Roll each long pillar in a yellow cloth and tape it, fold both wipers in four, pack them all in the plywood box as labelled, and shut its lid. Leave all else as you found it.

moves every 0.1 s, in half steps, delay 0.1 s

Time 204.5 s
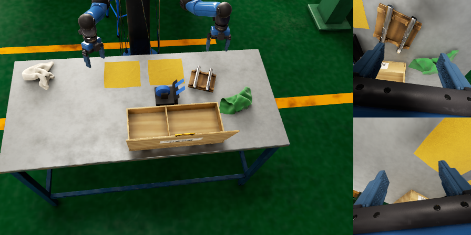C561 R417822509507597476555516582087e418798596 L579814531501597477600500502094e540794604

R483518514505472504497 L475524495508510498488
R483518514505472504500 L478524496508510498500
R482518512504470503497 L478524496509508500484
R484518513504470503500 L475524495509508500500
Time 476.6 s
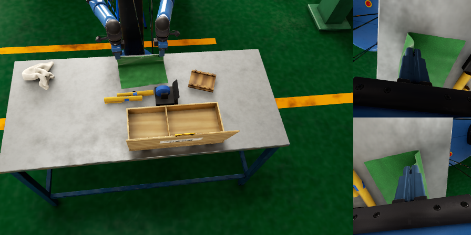C561 R444836527500600502483498599002e411792596 L506841541501600496517496402001e513793622

R511518453515500503500 L510512465505500502500
R511522453515500503500 L510516465507500501500
R511526453513500502500 L509518466507500501500
R511526458513500502500 L508518468507500501500
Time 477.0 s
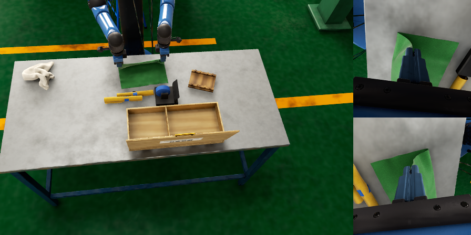C561 R447841516497599513483486598002e417789581 L508845533500600502517502401001e512792612

R510526463515500503500 L507518471507500501500
R507528467515500503500 L506520474505500502500
R505528468514500501500 L505522477505500502500
R506528469513500502500 L505522477505500502500
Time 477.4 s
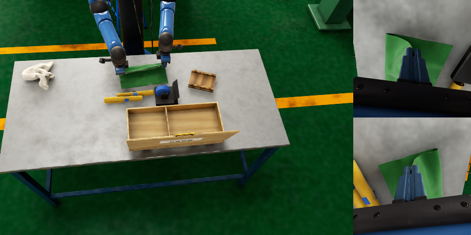C561 R449847508495597525484474595002e422783567 L510849527499600507517507402001e512791603

R506528474513500502500 L505520479505500502500
R505524479513500502500 L505518484505500502500
R504520482512500501500 L504516486504500500500
R503518485510500501500 L504514486504500500500
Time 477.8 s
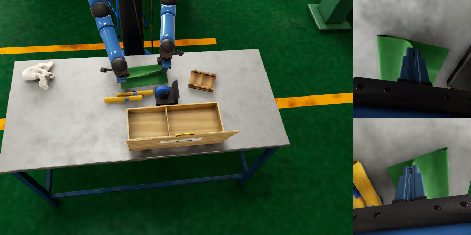C561 R450853503494594535484465592002e426775555 L511854523498599511517511402001e512789596

R503516485508500502500 L503512489
R502514487505500502500 L501510490503500501500
R502510492505500502500 L502510492
R502506495505500502500 L502506495502500499500
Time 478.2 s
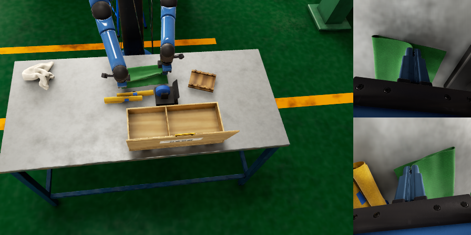C561 R450857501493591540485460590002e430765543 L511856520498599513517513402001e513787592

R501502497504500500500 L501502497
hold
L501500502501500502500
R499498503 L499500503
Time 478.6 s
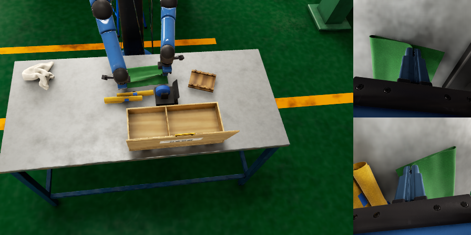C561 R451857500493591541485458589002e432757537 L511857520498599514517514402001e513787591

hold
hold
hold
hold
R499500498 L501500497
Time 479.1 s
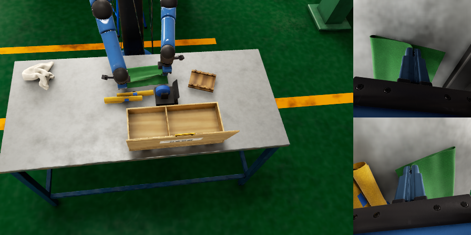C561 R451857500493591542485458589002e432757537 L511857520498599514517514402001e513787591

R500502496497500499500 L502500495
R500502491496500500500 L503502489
R500504491496500500500 L504504486
R501504490495500498500 L503504485
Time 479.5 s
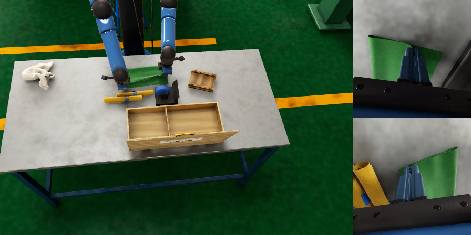C561 R451857499493592539484460591002e432757537 L512858518498599514517514402001e513786589

R501506490495500498500 L502504487
R500504491495500498500 L501504490
R500502496496500500500 L502502492
R499502498e501500502
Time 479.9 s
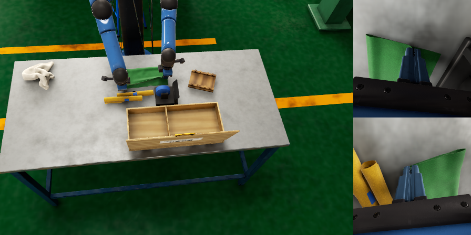C561 R451858497494593535484464592002e431759538 L512859515498599514517514402001e513785586

R500500500
hold
hold
R500500500500500500524 L500500500500500500524
hold
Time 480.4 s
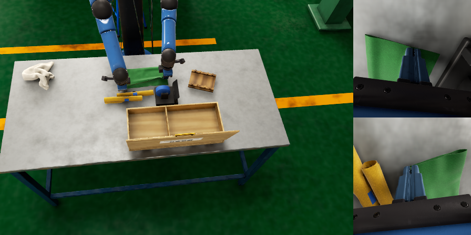C561 R451859497494593535484464592002e432757537 L512859515498599514517514402001e513785586

hold
hold
hold
hold
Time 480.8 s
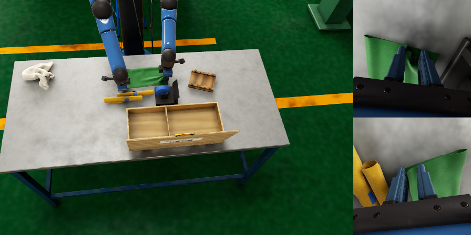C561 R451859497494593535484464592026e432757537 L512859515498599514517514402025e513785586

hold
hold
R500498500e493522517 L500496500
R500494500497500499500e488546536 L501492497499500498500
R500490500495500498500 L502488495497500499500
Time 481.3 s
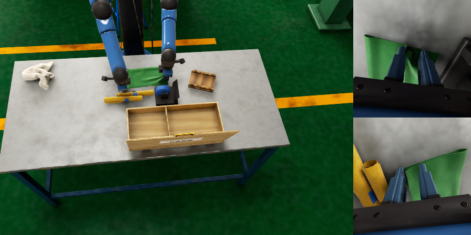C561 R451858496494594534484465592026e430762541 L513858515498599514517514402025e513785586

R500484500493500499500 L502482495496500500500
R499478503493500499500 L502476499
R499474503492500498500 L504472500497500499500
R498472505485500497500 L504470500495500498500
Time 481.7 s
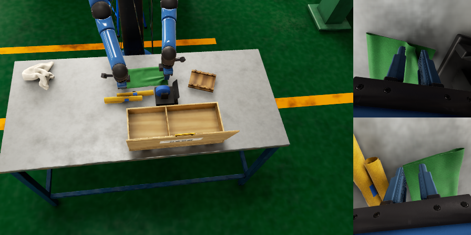C561 R451854497495596529484471594026e427772551 L513853514498599511517511402025e513785587

R496470509478500496500 L504468503492500498500
R490462519472500495500 L505460509489500497500
R487452527470500496500 L505454513488500499500
R487456530475500495500 L505458513491500500500
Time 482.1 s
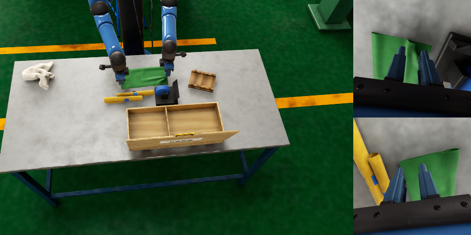C561 R449845500498600509483491598026e421784569 L514845516500600503517503402025e513788594

R488466525482500496500 L504468512495500498500
R493480513490500499500 L503484505
L500496500
L501500497500500500500
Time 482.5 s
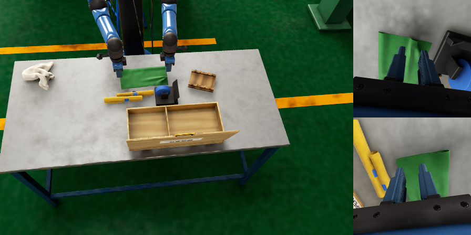C561 R447840504500600500483500599026e418788577 L515840517500600501517500401025e513789596

hold
hold
hold
L500498504
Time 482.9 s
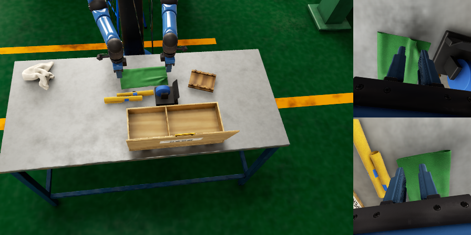C561 R448840503500600500483500599026e418788577 L515840517500600500517500401025e513789596

hold
hold
hold
L498508501
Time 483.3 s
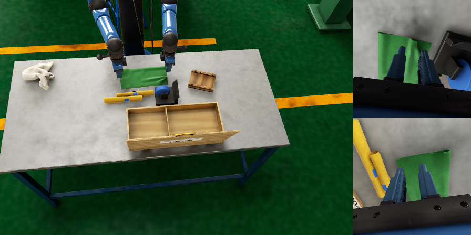C561 R448840503500600500483500599026e418788577 L515840517500600500517500401025e513789597

R501500502 L496518502500500500497
L496528500
L496534500
L496538500
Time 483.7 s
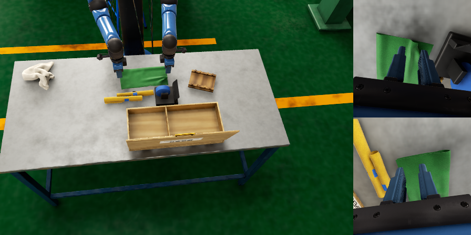C561 R448840504500600500483500599026e418788577 L514846517500600501517500401025e513789597

L496540500
L497538499
L498536501
L498528501
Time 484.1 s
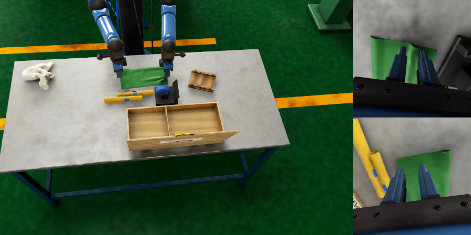C561 R448840504500600500483500599026e418788577 L513855517500600501517501401022e513789597

L499520503
L499510503
hold
L500500500
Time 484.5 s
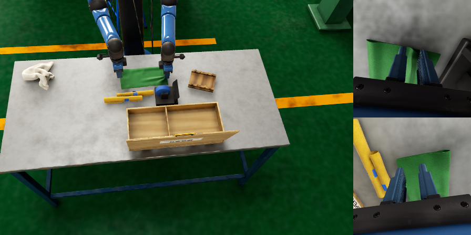C561 R448840504500600500483500599026e418788577 L513857518500600500517500401022e513789597

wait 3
L499500498
L501500497
hold
hold
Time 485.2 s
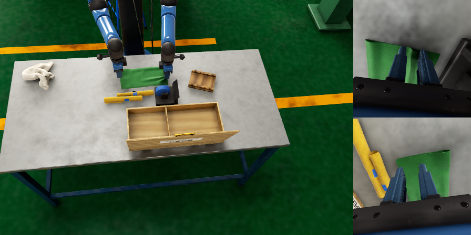C561 R448840504500600500483500599026e418788577 L513858517500600500517500401022e513789596

hold
L498504501
L499510503498500501500
L501512502
L501510502
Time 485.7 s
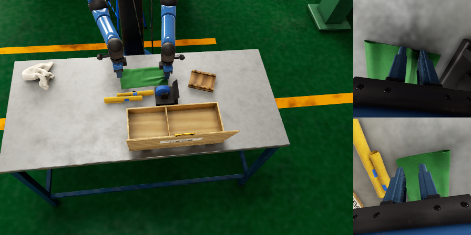C561 R448840504500600500483500599026e418788577 L513859518500600500517500401022e513789597

L498506501
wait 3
L500500500500500500492
hold
hold
